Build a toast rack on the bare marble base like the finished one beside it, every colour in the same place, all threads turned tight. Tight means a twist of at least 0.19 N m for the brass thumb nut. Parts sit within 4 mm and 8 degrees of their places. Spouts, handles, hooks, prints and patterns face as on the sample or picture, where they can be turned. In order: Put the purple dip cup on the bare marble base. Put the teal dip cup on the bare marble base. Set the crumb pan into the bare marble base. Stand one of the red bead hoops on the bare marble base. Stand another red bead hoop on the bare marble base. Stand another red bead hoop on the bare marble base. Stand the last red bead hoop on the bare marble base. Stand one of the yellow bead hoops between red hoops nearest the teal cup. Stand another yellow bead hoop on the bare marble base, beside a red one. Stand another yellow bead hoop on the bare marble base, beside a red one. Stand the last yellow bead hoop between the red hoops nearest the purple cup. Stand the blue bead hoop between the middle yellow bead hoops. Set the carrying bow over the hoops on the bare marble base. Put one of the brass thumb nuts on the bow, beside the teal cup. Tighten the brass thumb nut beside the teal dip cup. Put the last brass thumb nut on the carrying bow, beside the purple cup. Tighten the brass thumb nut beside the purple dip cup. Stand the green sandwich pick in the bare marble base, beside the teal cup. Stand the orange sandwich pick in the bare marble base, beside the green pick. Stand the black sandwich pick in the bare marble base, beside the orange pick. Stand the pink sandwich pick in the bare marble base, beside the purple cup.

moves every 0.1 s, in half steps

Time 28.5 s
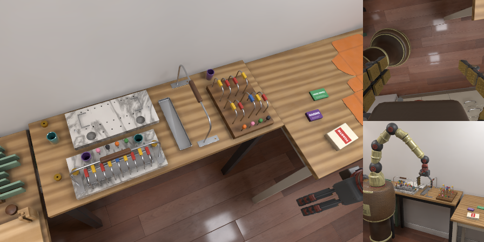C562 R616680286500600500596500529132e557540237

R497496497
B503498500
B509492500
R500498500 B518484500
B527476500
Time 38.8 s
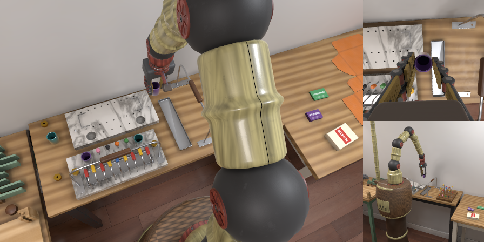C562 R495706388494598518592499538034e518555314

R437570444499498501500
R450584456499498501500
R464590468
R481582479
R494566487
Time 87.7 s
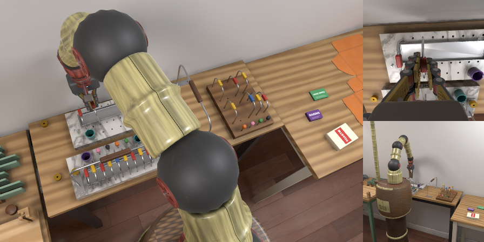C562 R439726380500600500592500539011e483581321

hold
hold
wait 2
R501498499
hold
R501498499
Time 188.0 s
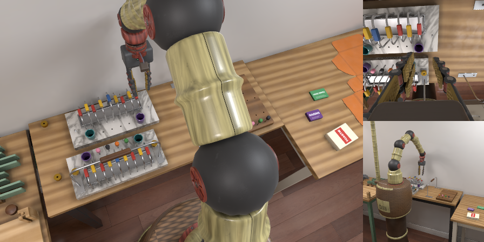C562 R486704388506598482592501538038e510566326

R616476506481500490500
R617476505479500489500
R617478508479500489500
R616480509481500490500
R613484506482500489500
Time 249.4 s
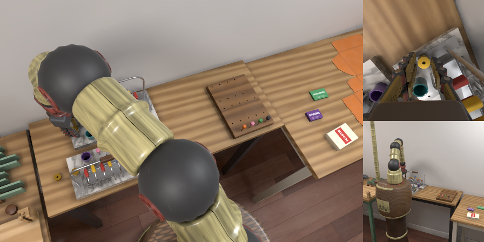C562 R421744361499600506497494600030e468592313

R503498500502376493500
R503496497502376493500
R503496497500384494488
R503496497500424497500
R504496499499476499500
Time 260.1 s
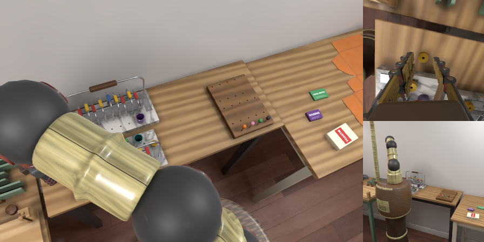C562 R410742316500600501439499579038e459583290

hold
R503498497
hold
hold
R504510499
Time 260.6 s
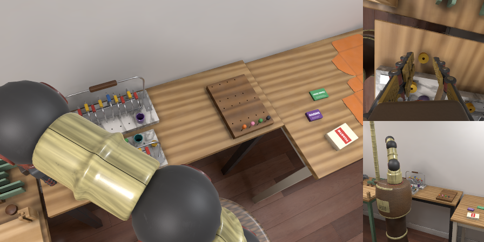C562 R410742316500600501439499579038e459583290

R506526500
R507538499
R503534500
R503526497
R501512499500500500481
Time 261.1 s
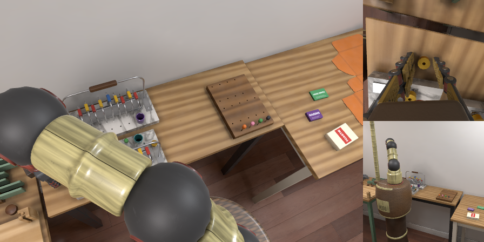C562 R411751316500600501439500579038e456590292

R503504497
hold
hold
hold
hold
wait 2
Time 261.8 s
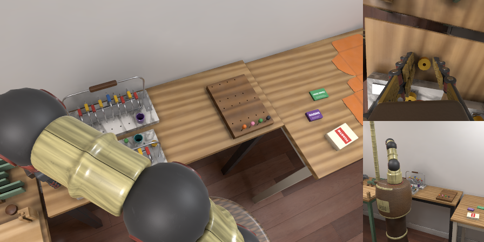C562 R411752316500600501439500579036e456591292

hold
hold
hold
R503480500
R503460500
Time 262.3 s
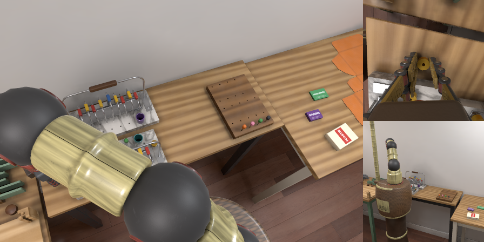C562 R411750316500600501439500579024e456590292

R504430502500500500493
R510410505500498500504
R518394514500494500500
R528394523500492500500
R545406538500490500500
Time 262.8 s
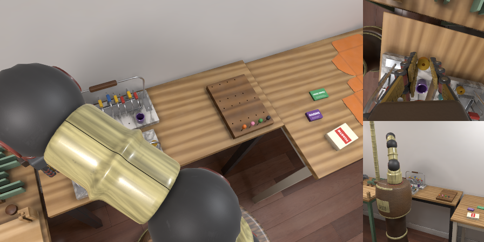C562 R415726320499600501436499577024e466573289

R561426553501490499500
R573452566501490499500
R579474574501488499500
R586486576501486499500
R586488576503488500500
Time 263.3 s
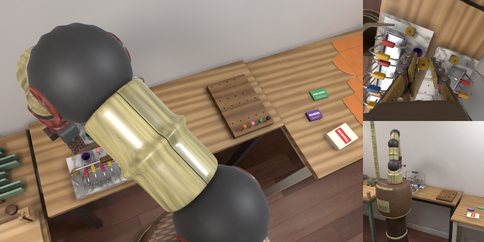C562 R434718338499600501428498569024e480564296

R588490574503488500500
R586488576503488500500
R586488576503488500500
R586488576503488500500
R588490577501486499500
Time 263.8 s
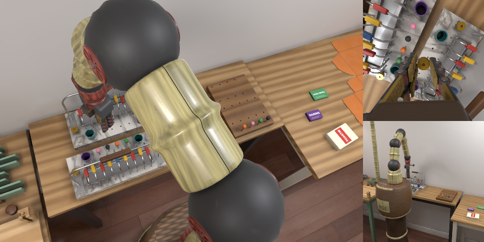C562 R455715358497600502421496561024e493561306

R586490578501486499500
R586490576503488500500
R586488576504488499500
R586488576504488499500
R585494574503488500500
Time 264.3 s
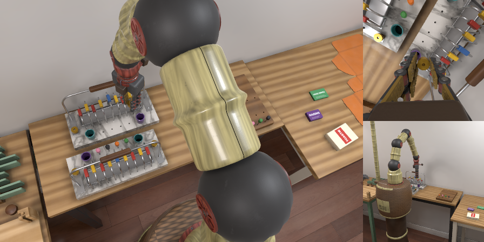C562 R477713378497600504414495551024e506562315

R578514569503488500500
R569538559503490500500
R553566544501492499500
R537584529501494499500
R520584514
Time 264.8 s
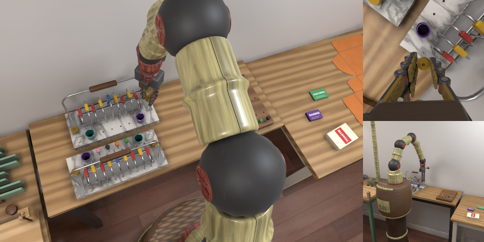C562 R491728391496600503411495544024e512573327

R510568505503498500500
R503546500
R503530497
R501516499
R501510499
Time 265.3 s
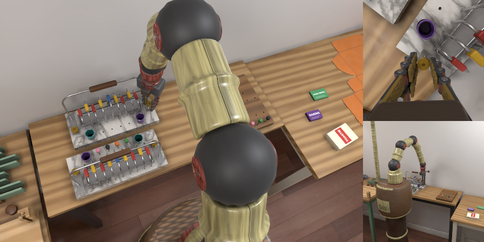C562 R491738391496600504410495544024e511581333

hold
hold
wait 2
R500498497
R497500500
R497500500
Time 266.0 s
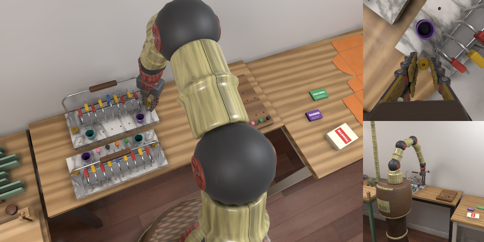C562 R491739391496600504410495544024e511582333

R500500500
hold
R503498497
hold
hold
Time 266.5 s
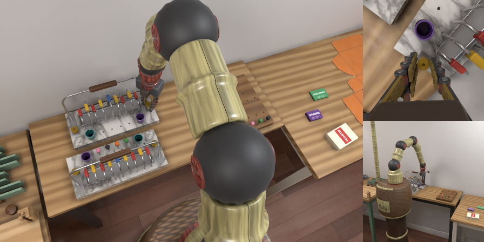C562 R490739391496600504410495544024e511583333

hold
R501500499
R501504499
R503508497
R503508497
R503506500
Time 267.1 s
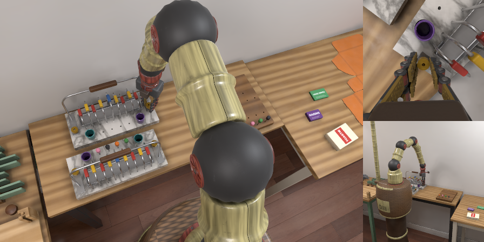C562 R490741391496600505410495544024e510584334

R503506497
hold
R503498497
hold
hold
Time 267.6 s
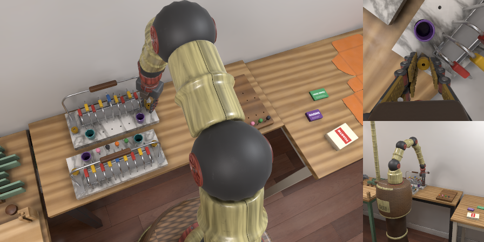C562 R490743391496600505410495544024e510585334

R504496499497548503492
R504496499497598505500
R504496499497624505500
R504496499496624504500
R504496499494624505500
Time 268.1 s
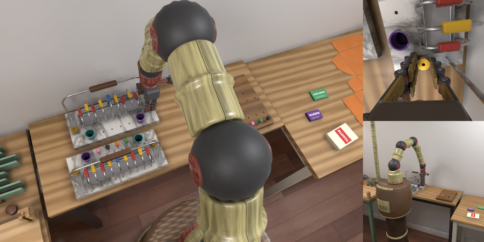C562 R490743392496600505477494597024e510585334

R504498499494618505510
R506498497497578503506
R506498497499526501500
R503496497501460499500
R501496499504408496500
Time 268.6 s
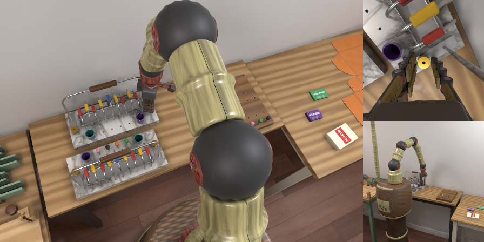C562 R491743392496600504501496600030e511585335

R501496499506382495500
R501496499503378495500
R501496499503376495500
R501498499504384496488
R501498499503424497500
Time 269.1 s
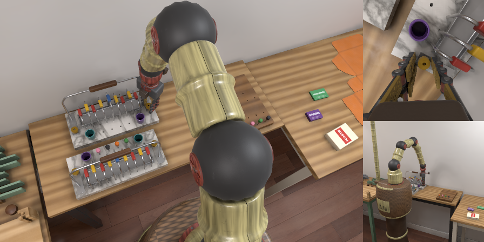C562 R490743392496600504414494550030e511585335

R501496499501476499500
R501496499500540503500
R504496496498592504500
R504496496497620505500
R504496496494624505492
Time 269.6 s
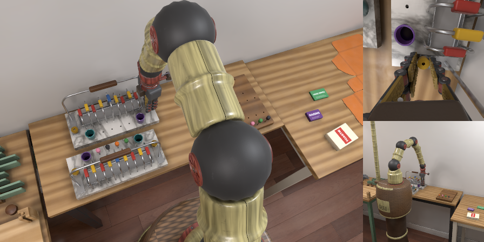C562 R490743392496600505456494590024e510585334

R504496496495624507500
R504496496495618507510
R504496496496578504506
R503496497499526501500
R503496497501460499500
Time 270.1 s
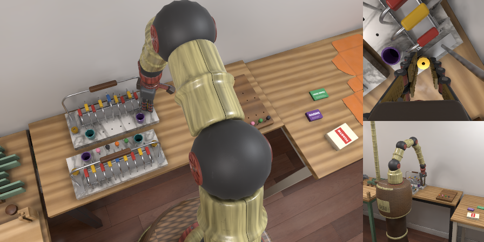C562 R490743392496600505518496598027e510585335

R503496497504408496500
R501496499503382495500
R501498499503376495500
R501498499504376496500
R503498497504384496488
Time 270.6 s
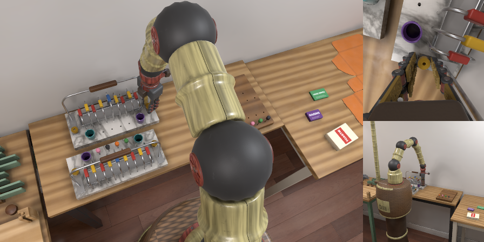C562 R490743392496600504424494565029e511586335

R503496497503424497500
R503496497501474499500
R504496496499542501500
R504496496498594504500
R503496497497620505492
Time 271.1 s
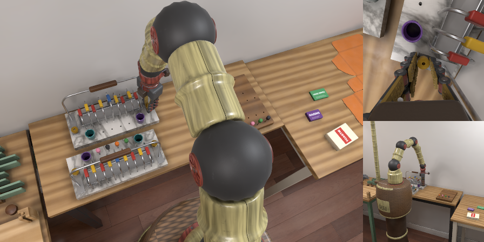C562 R490743392496600505437494578024e510585334

R503496497495626507500
R503496497495626507500
R503496497495616507510
R503496497496576504506
R503496497499526501500
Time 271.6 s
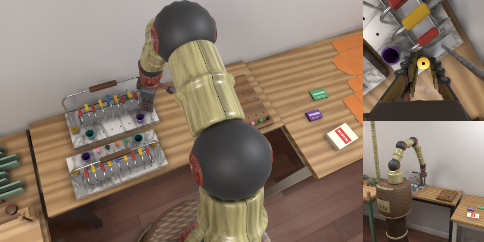C562 R491743392496600504522497598026e510585335

R503496497501460499500
R501496499504406496500
R501498499504380496500
R501498499503376495500
R501496499506376495500
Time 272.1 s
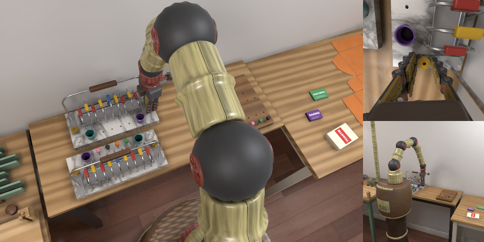C562 R490743392496600504439495579030e511586334

R501496499504384496488
R503496497503424497500
R503496500501476499500
R503496500500542503500
R501496499497592505500
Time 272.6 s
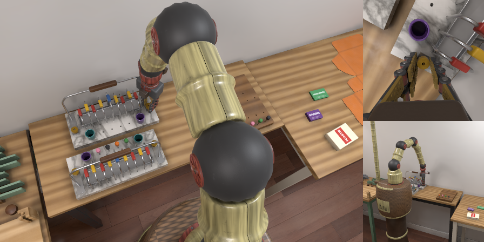C562 R490743392496600505422494563025e511586334

R504496496496618504500
R503496497496624504500
R503496497494626505492
R503496497495616507510
R504496496498576504506
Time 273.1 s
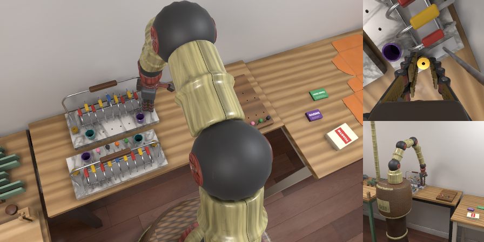C562 R490743392496600505516496599024e510585334

R503496497499526501500
R503496497501460499500
R503496497503406497500
R503498497504380496500
R501498499506376495500
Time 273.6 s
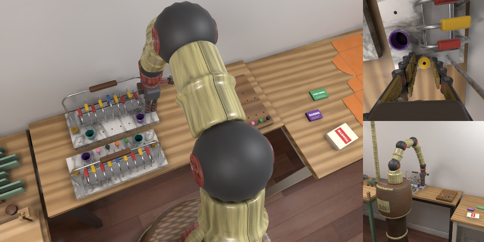C562 R491743392496600504459494591030e511585334

R501498499506376495500
R500496500504384496488
R501496499503424497500
R503496497501474499500
R504496496499540501500
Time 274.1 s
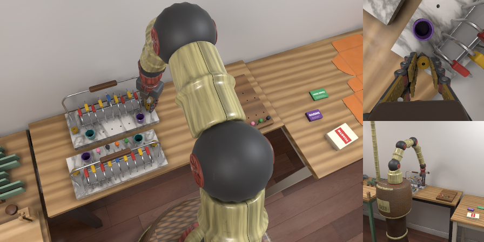C562 R490743392496600505413494548024e511586334

R504496496496594504500
R504496496494620505492
R504496496495626507500
R504496496497626505500
R504496496496620504510
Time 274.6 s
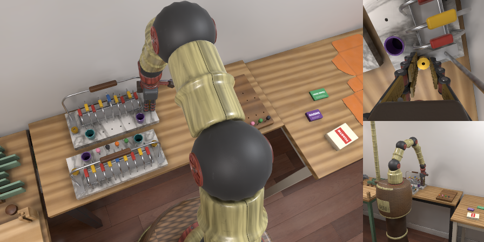C562 R490743392496600505498495600024e510585334

R504496496496580504506
R504496496499528501500
R504496496501460499500
R503496497503408497500
R503496497504382496500
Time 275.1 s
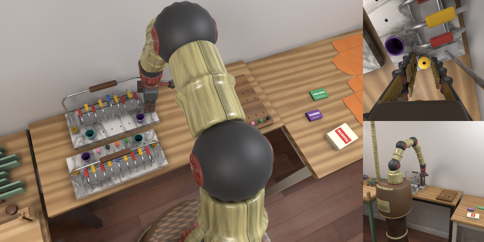C562 R491743392496600504479495598030e511585334

R501498499506378495500
R501498499506376495500
R500496500504384496488
R501496499503424497500
R503496497501468499500
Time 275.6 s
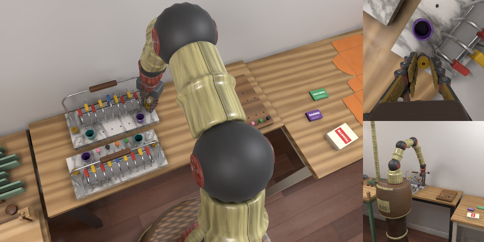C562 R490743392496600505411494545025e511586334

R503498497500492500500
hold
R503498497500500500492
hold
hold
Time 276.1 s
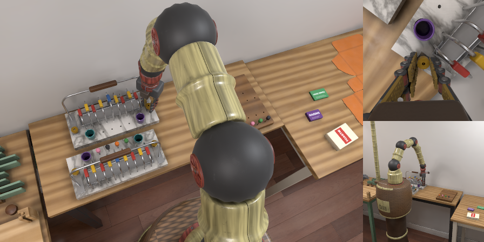C562 R490743392496600504410494544024e511586334

R503498497499550501500
R503498497496598504500
R503498497495622507500
R503496497495624507500
R503496497495624507500
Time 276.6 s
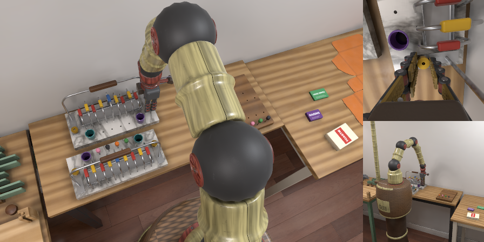C562 R490743392496600505478495597024e510586334

R503496497496616504510
R503496497497576503506
R503498497499526501500
R503498497500460500500
R503498497503408497500
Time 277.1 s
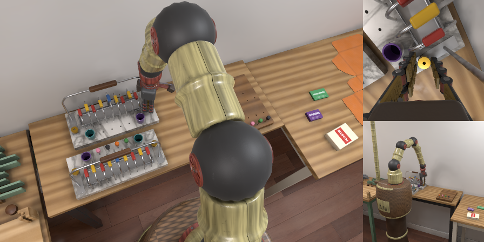C562 R491743392497600504501496600033e510586334

R503496500504380496500
R501496499504376496500
R501496499504376496500
R501496499504384496488
R503496500503424497500
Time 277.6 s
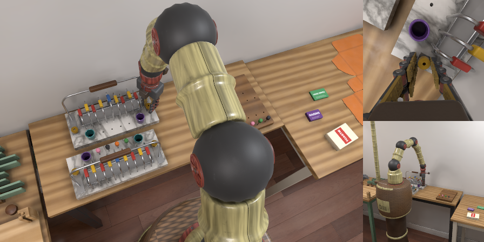C562 R490743392496600504414494550026e511586334

R501496499501474499500
R504496496499542501500
R504496496498594504500
R504496496497620505492
R503496497495624507500
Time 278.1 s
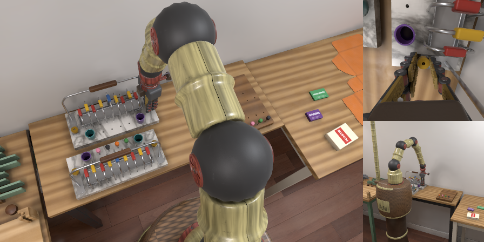C562 R490743392496600505456494590024e510586334

R503496497495626507500
R503496497494618505510
R503496497497578503506
R503496497499526501500
R503496497501458499500
